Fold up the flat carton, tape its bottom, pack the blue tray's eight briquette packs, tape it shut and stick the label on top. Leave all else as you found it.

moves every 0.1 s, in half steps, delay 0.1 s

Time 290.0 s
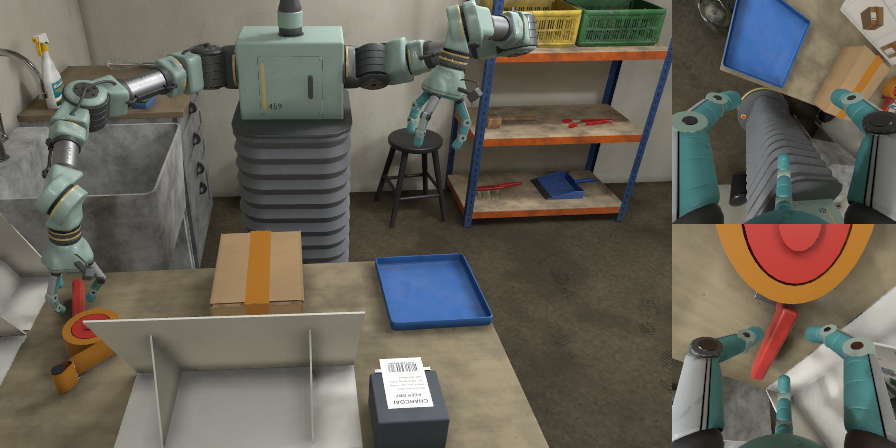C532 R360693493485599500405486473068t500465647i531518647m452528647e360613560 L549625543477596483454473415107t500565647i551470647m448470647e605586608

R582374492501512477500m510494500 L480488416480490502500t500492500i489506500m510506500
R600382489500514473500m510494500 L476486396476486503500t500491500i490506500m510506500
R608384490501516471500t500503499i496498499m503498500 L474486389475486505500t500491500i490506500m510506500
R612386489499518468500t500509498i489494497m508496498 L474486387474484504500t500491500i490506500m511506500
R612386489500518466500t500499500i501500500m503498500 L474484387474484504500t500491500i490506500m511506500
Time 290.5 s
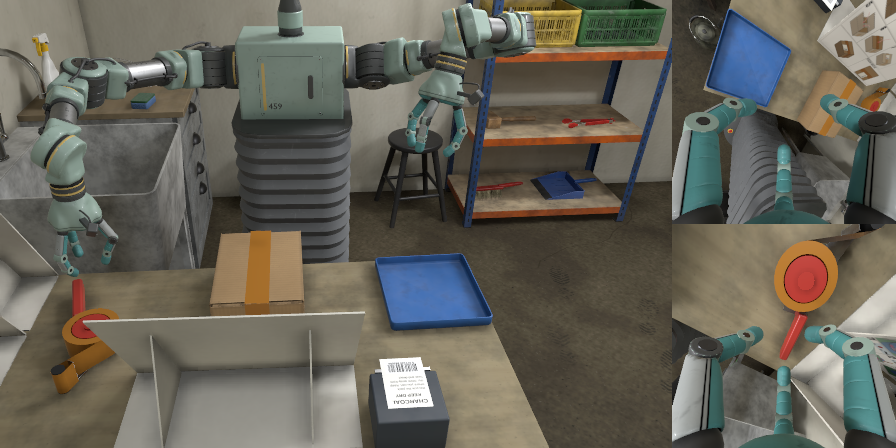C532 R376668490500600500402500481057t500465647i530517647m466520647e363600560 L546623527477592470461462416076t500553647i536479647m462479647e601584599

R612386489500518466500i504502501 L474484387474484504500t500489500i495502500m505503500e463492443
R610384488499518468500 L472484387473486506500t500488500i496502500m505503500e460492441
R610386490501518469500 L472486387473486506500t500487500e460498441
R610386490499516468500 L472486387472486504500t500498499i496503499m505503499
R612388489499516468500 L474486387472484504500t500495498i491506497m510505497
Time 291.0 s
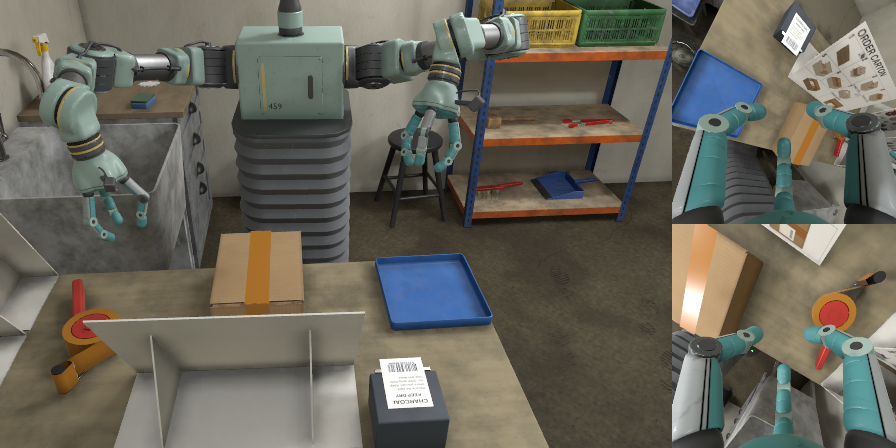C532 R400644487522598499403522494055t500465646i530517647m469518647e370591557 L540620502478585452471447421049t500535647i527484647m473484647e594583588

R612386489499516468500 L472484387472484504500t500497499i498501499m503501499
R612388491500518466500 L472484387473484506500t500491498i494503498m506503497
R612386491500518466500 L472484387474484504500t500499501i505497502m495497502
R612388491499518468500 L472486387474484504500t500500501m495497502
R612388491499518468500 L472484387472486504500i505497502
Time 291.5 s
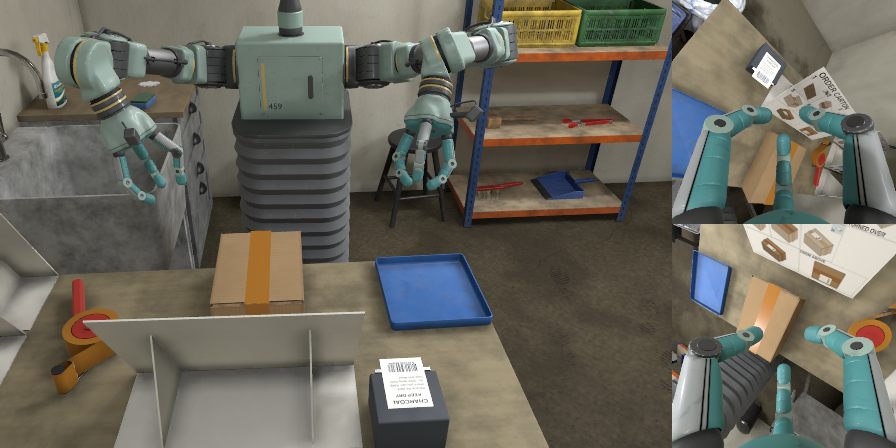C532 R423622484543590495410543505055t500464646i531517647m469518647e380584555 L535617478481574435481432429035t500528645i521488645m480488645e584584576

R609388492499518468500 L472484389472486504500
R600398494499516470500 L475486398475486505500m499500500
R583416496499512475500 L480488416480488504500
R557442499499508483500 L486490443484492503500
R531466501 L492492470
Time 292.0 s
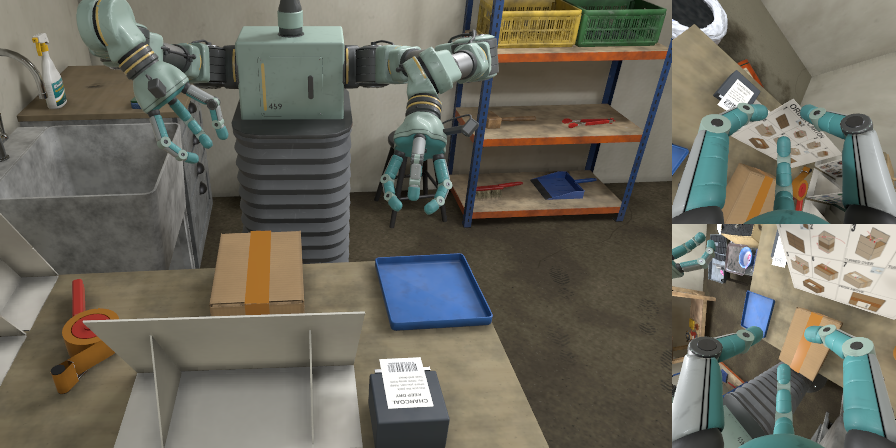C532 R445600481560579489422561515055t500464646i531517647m469518647e393578553 L530615455486561422490421440043t500530646i526485647m474485647e571588564

R513486504499502496500
L497496501498498499500
hold
hold
hold
